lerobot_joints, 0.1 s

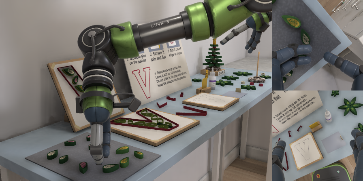R joints 13 -26 118 59 -63 66, 446 -188 205, 63 5 -78, -22 -95 -24, 126, tips 0 -75 146, 12 74 147, -12 74 147. L joints 45 9 67 -45 -82 -77, 316 575 39, -5 5 -100, -75 66 7, 21, tips 0 19 130, 12 -18 131, -12 -18 131. Torso joints 799. Base. Camera -153 919 330, 70 -67 -24, -69 -72 -1
{"right_j1.pos": 12.5, "right_j2.pos": -25.8, "right_j3.pos": 117.9, "right_j4.pos": 59.3, "right_j5.pos": -63.2, "right_j6.pos": 66.4, "right_grip.pos": 100, "right_thumb_x.pos": 0.0, "right_thumb_y.pos": -74.9, "right_thumb_z.pos": 145.6, "right_index_x.pos": 11.5, "right_index_y.pos": 73.6, "right_index_z.pos": 146.7, "right_middle_x.pos": -11.5, "right_middle_y.pos": 73.6, "right_middle_z.pos": 146.7, "left_j1.pos": 44.6, "left_j2.pos": 9.4, "left_j3.pos": 66.5, "left_j4.pos": -44.6, "left_j5.pos": -82.5, "left_j6.pos": -77.4, "left_grip.pos": 16, "left_thumb_x.pos": 0.0, "left_thumb_y.pos": 19.4, "left_thumb_z.pos": 129.6, "left_index_x.pos": 11.5, "left_index_y.pos": -18.4, "left_index_z.pos": 130.5, "left_middle_x.pos": -11.5, "left_middle_y.pos": -18.4, "left_middle_z.pos": 130.5, "t1.pos": 798.6, "forward.pos": 0.0, "left.pos": 0.0, "turn_left.pos": 0.0}

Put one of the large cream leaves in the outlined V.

{"right_j1.pos": 12.5, "right_j2.pos": -25.8, "right_j3.pos": 117.9, "right_j4.pos": 59.3, "right_j5.pos": -63.3, "right_j6.pos": 66.3, "right_grip.pos": 100, "right_thumb_x.pos": 0.0, "right_thumb_y.pos": -74.8, "right_thumb_z.pos": 145.6, "right_index_x.pos": 11.5, "right_index_y.pos": 73.6, "right_index_z.pos": 146.8, "right_middle_x.pos": -11.5, "right_middle_y.pos": 73.6, "right_middle_z.pos": 146.8, "left_j1.pos": 44.3, "left_j2.pos": 9.5, "left_j3.pos": 66.6, "left_j4.pos": -44.2, "left_j5.pos": -83.9, "left_j6.pos": -75.7, "left_grip.pos": 16, "left_thumb_x.pos": 0.0, "left_thumb_y.pos": 19.6, "left_thumb_z.pos": 129.7, "left_index_x.pos": 11.5, "left_index_y.pos": -18.6, "left_index_z.pos": 130.7, "left_middle_x.pos": -11.5, "left_middle_y.pos": -18.6, "left_middle_z.pos": 130.7, "t1.pos": 798.6, "forward.pos": 0.1, "left.pos": -0.1, "turn_left.pos": 0.0}
